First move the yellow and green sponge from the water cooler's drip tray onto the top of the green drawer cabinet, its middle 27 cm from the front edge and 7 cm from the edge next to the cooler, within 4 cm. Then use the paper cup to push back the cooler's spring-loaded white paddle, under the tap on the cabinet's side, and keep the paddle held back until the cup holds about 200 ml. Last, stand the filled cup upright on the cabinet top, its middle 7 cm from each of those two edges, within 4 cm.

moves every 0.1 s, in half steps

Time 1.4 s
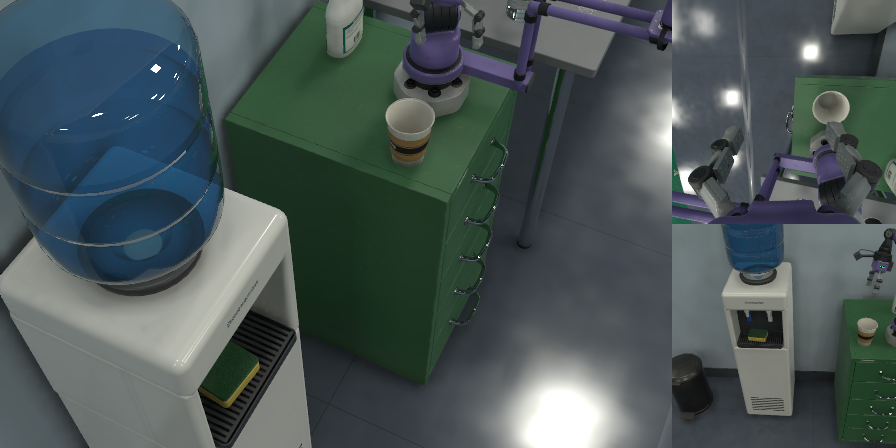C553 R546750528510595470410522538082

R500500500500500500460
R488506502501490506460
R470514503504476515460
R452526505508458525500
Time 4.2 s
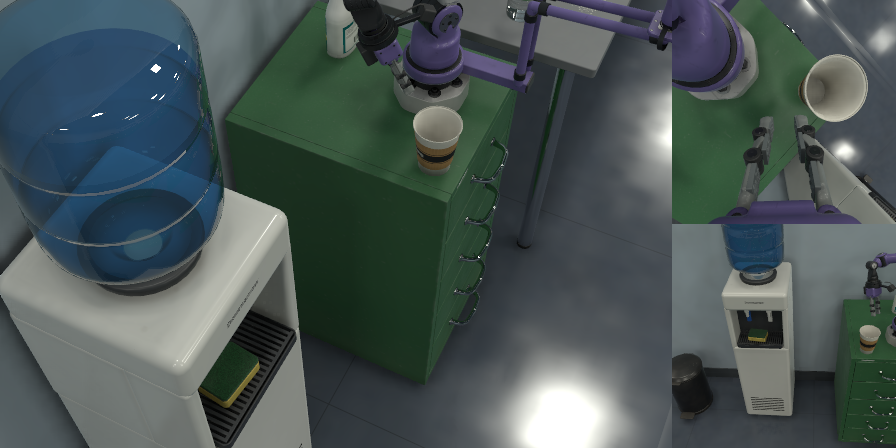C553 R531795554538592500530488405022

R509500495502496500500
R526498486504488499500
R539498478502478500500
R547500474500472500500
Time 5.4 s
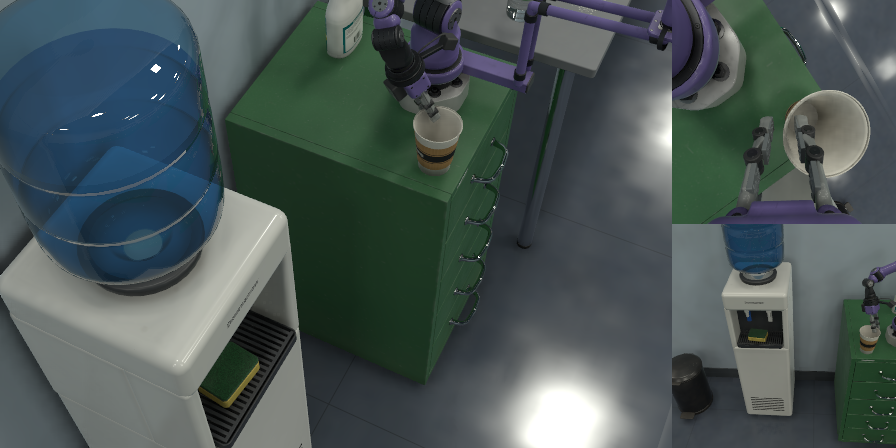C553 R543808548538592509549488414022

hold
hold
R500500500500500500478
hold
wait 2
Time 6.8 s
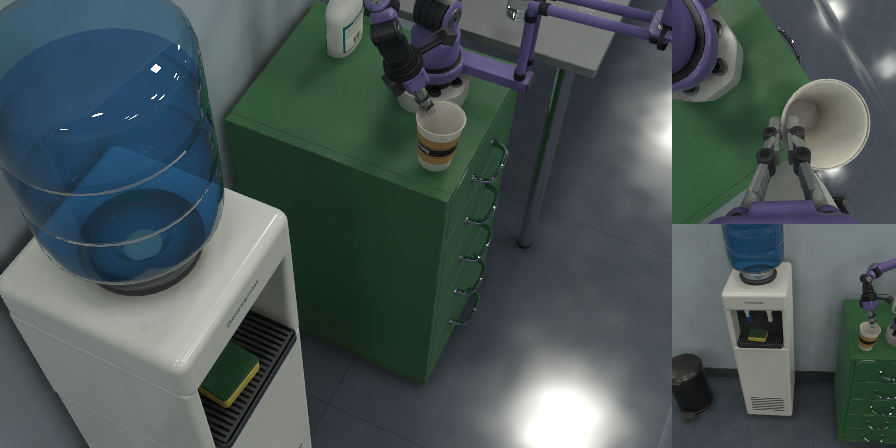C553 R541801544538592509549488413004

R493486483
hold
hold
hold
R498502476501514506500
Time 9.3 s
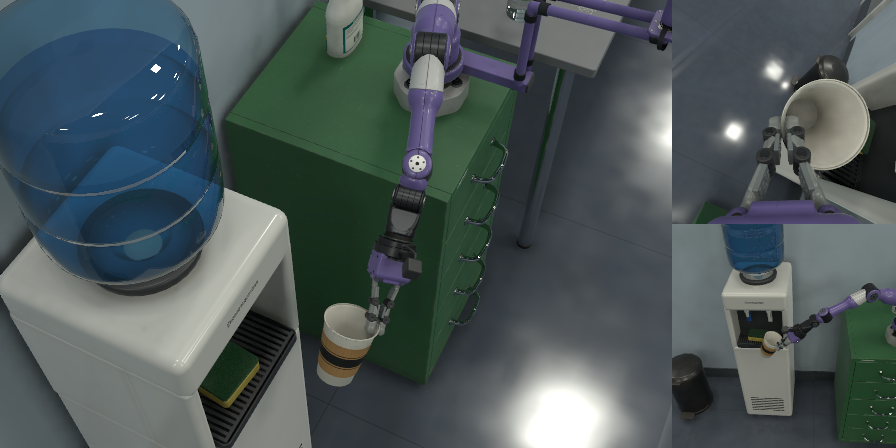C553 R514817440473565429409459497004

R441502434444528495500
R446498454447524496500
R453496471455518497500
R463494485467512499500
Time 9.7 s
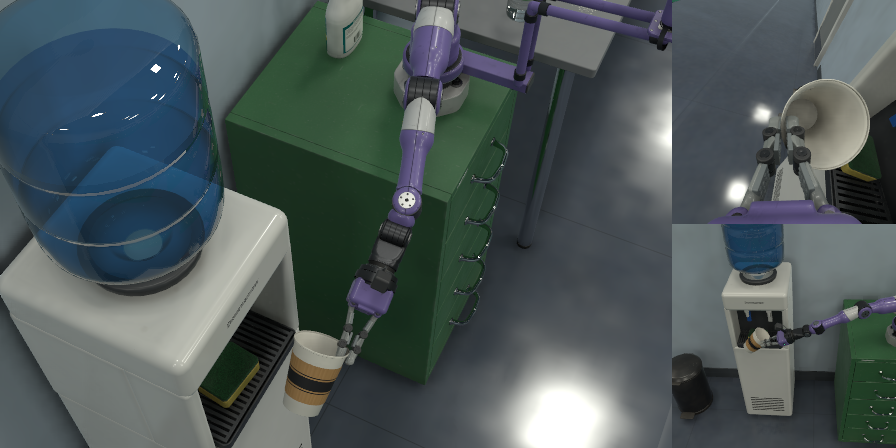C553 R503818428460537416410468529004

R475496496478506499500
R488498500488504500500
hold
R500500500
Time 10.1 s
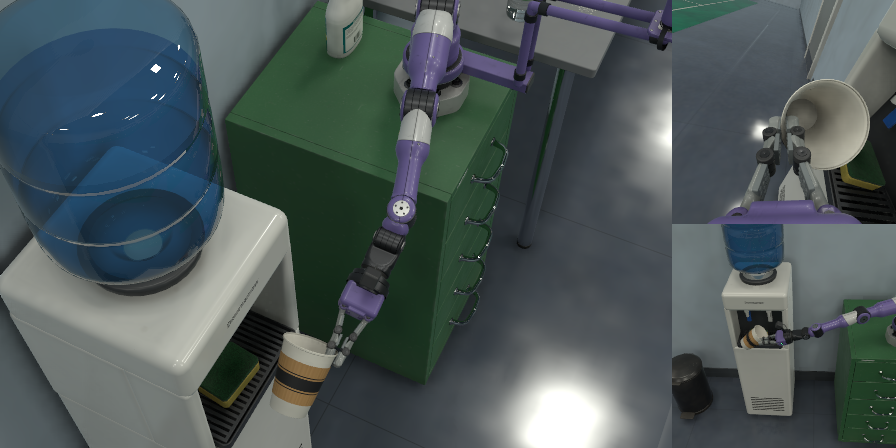C553 R498817426456525414411474537004

hold
hold
R477504508500504500500
R454506515500508500500
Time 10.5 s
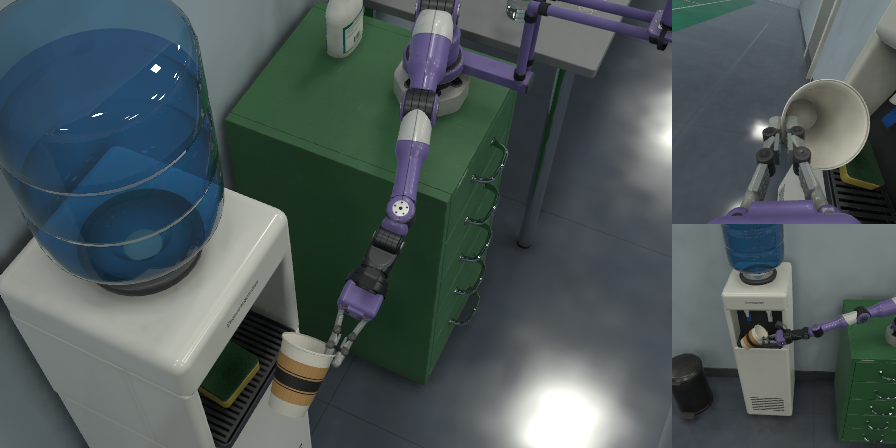C553 R496817427455525414412474539004

R441508521500508500500
R437508524502510500500
R437506526502512500500
R441504525500512500500
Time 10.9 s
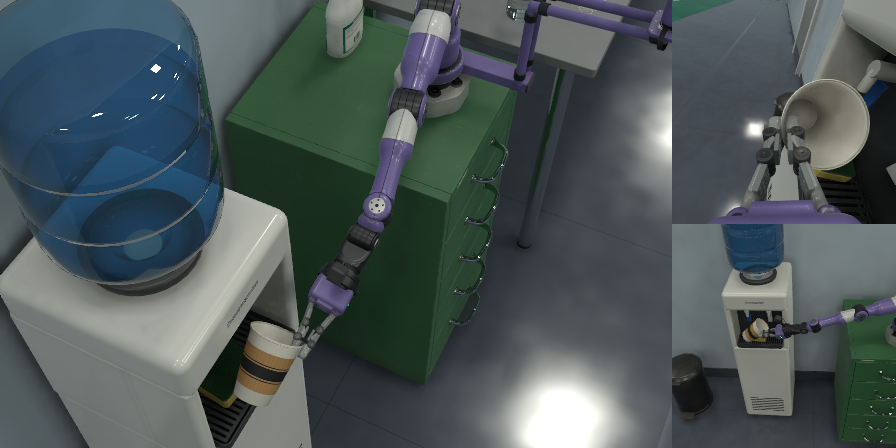C553 R485818431450526417414473544004

R451504524500510500500
R461508520502510502500
R476512516501508504500
R492516511501506504500
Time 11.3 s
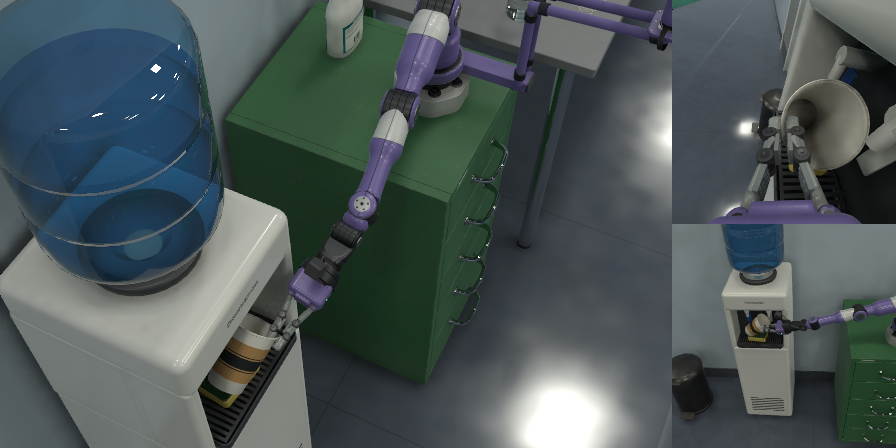C553 R474820437443525422418472550004

R499516508501506506500
R503516508499504506500
R512508502501504504500
R522502497
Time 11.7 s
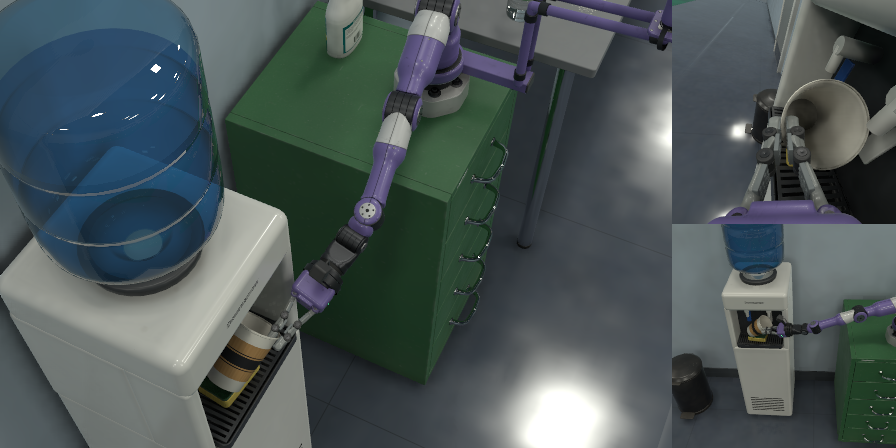C553 R475823438440523424421469553004

R527502494506504499500
R526502496508504499500
R527500502512504496500
R526494508514506496500
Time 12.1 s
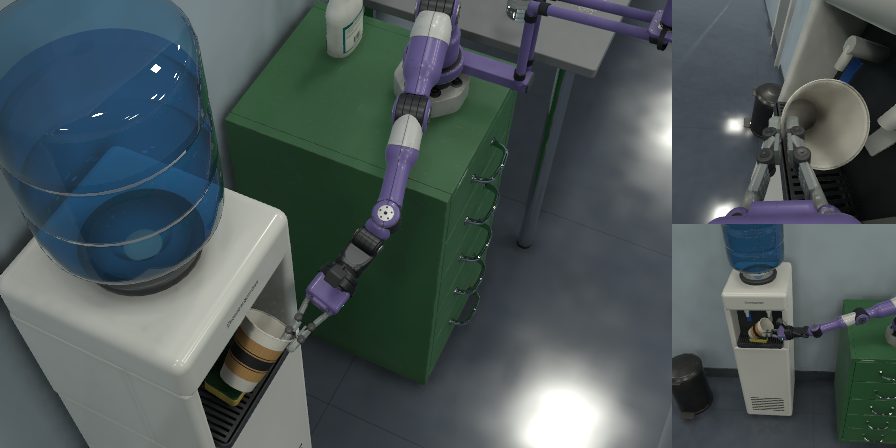C553 R480823437438526426423467554004

R524494512515510496500
R523496517517510495500
R519494519517510495500
R517492518515510496500
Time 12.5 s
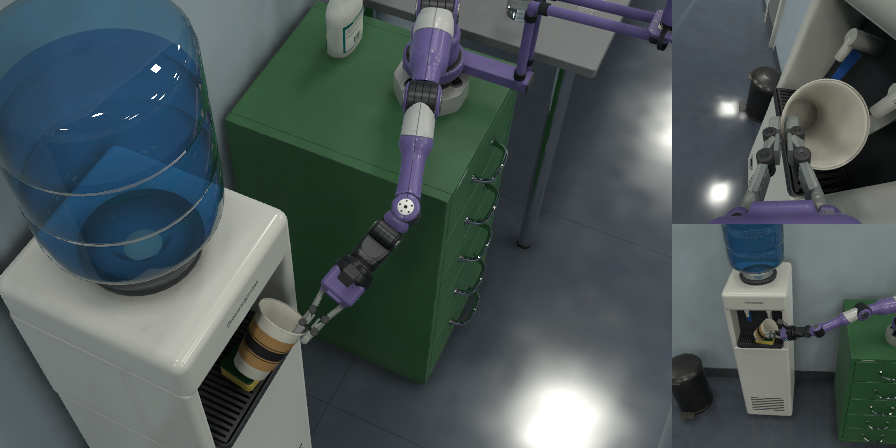C553 R486822441434538435425462555004

R512498514514508498500
R508500511512506498500
R505494507
R504484501
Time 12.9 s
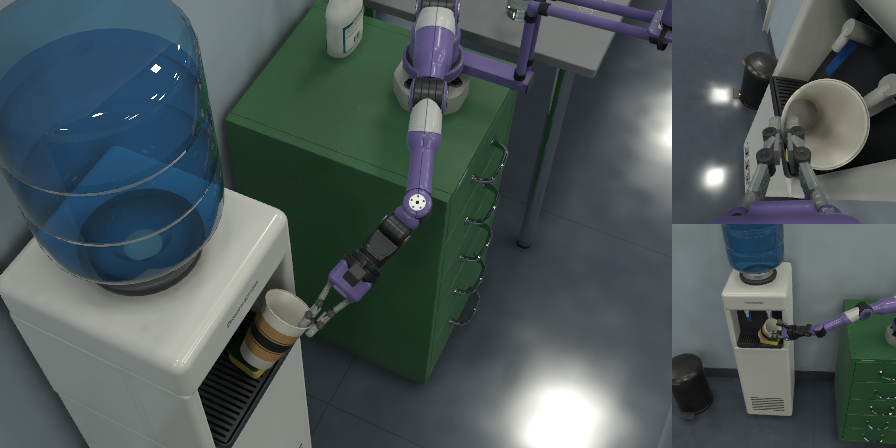C553 R488821443431544442427459555004

R502482498
R502484498
R502490500
hold
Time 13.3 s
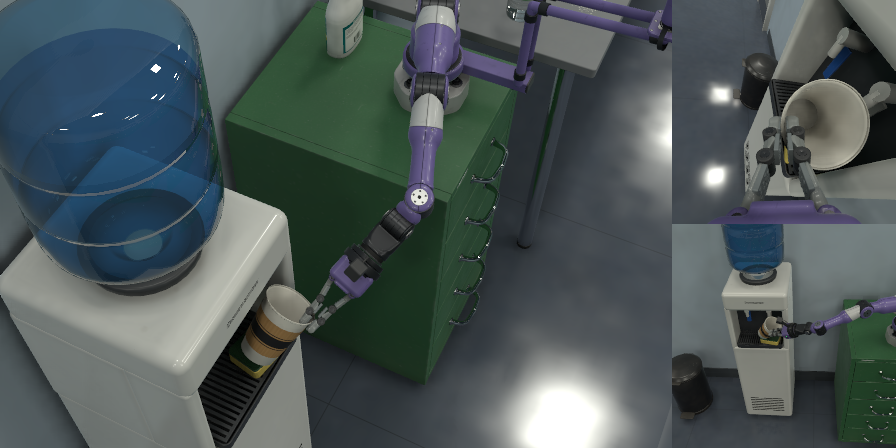C553 R489818443432544442427459555004

hold
hold
R523498490500496500500
R548496480500490500500
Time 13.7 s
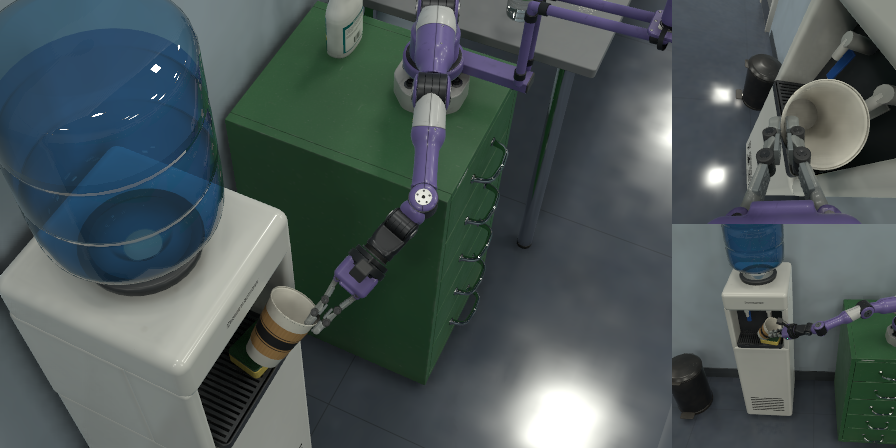C553 R491818442432544441426459554004

R565490474498488500500
R577486472500484500500
R585492475510474502500
R588498478521464503500
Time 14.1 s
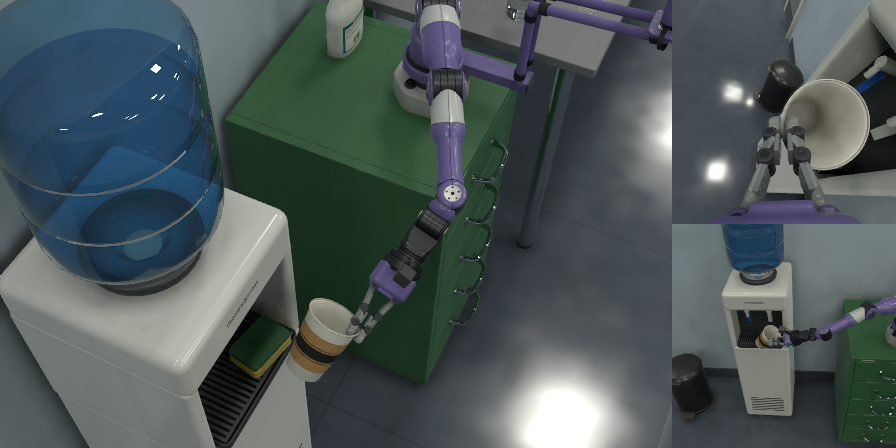C553 R507815436441545433420457542004

R585508487529458504500
R581516500535454505500
R575516513537452506500
R568512522538450508500
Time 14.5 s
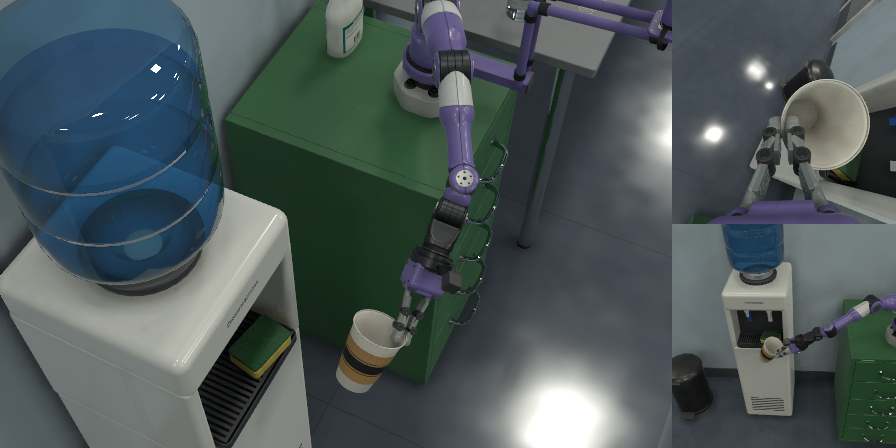C553 R527818436464562430415447496004

R560504535538450508500
R552496547537452506500
R540484563537452506500
R528474577537452506500
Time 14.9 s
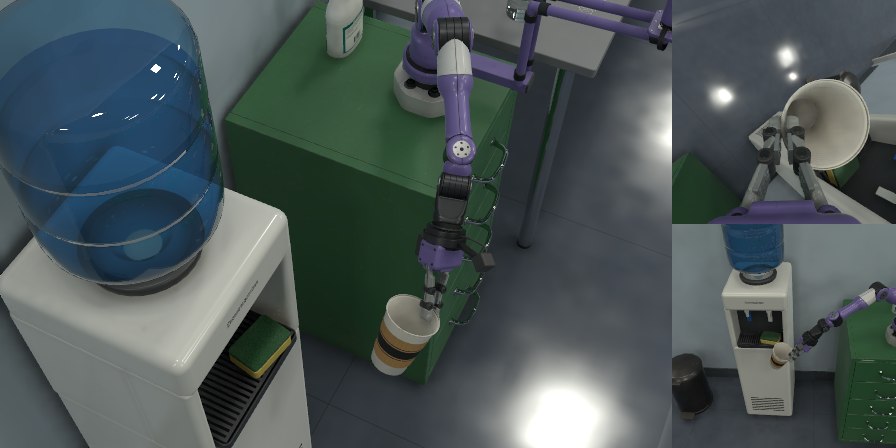C553 R537817446482577438425449458004

R518468588535452507500
R511468597535454505500
R506470602533456503500
R504472603531456503500
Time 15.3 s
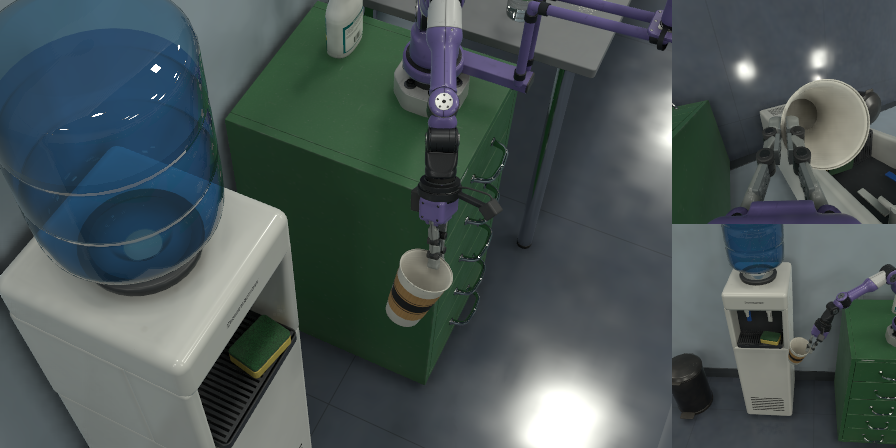C553 R540809469499590457452462421004

R502474603529458502500
R500478605526460500500
R501484607524460498500
R503486607524460498500
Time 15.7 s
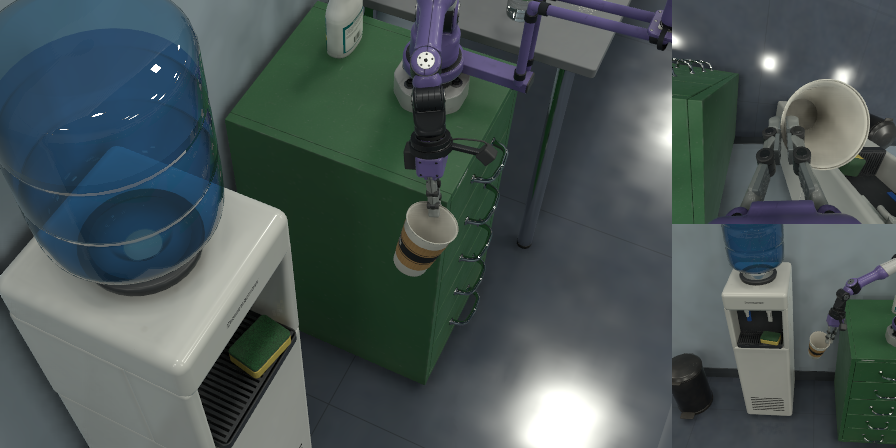C553 R541804492510596475479477405004

R503490607522458497500
R501494607519458493500
R494494606519464489500
R484494604516470485500
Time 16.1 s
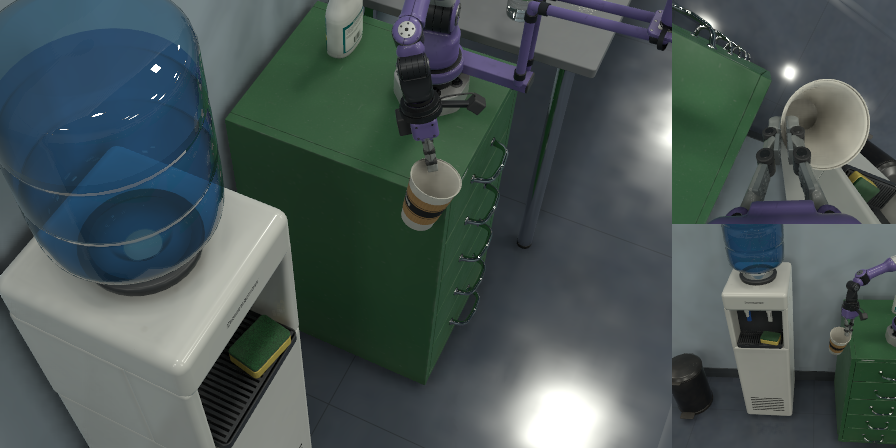C553 R541802515521597491507490401004

R473492601510478484500
R469492600507484483500
R477494597505486481500
R490500591503488479500
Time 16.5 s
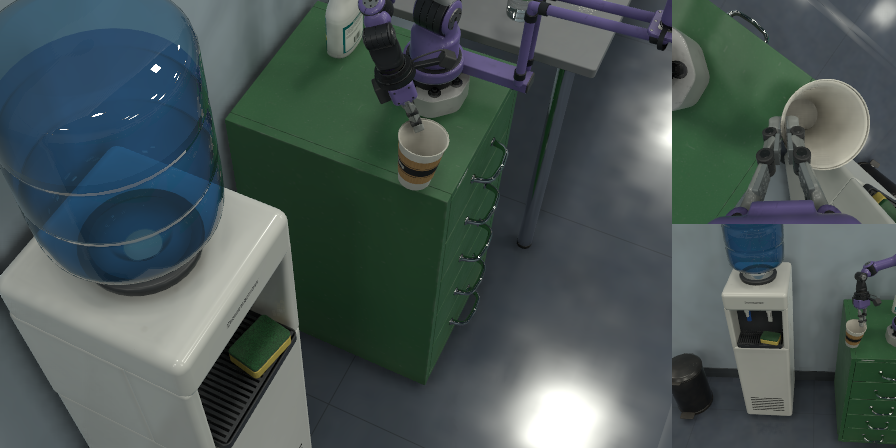C553 R536801534533594497517491402004

R507506572501486482500
R518512550502484486500
R519518531503488491500
R513522518501494496500
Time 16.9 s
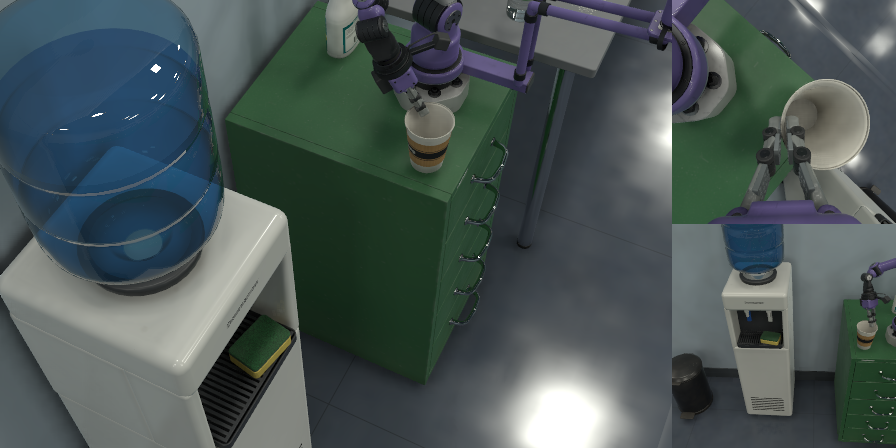C553 R539804546544590501526489404004

R506524511
R499524508500504502500
R499516504
hold
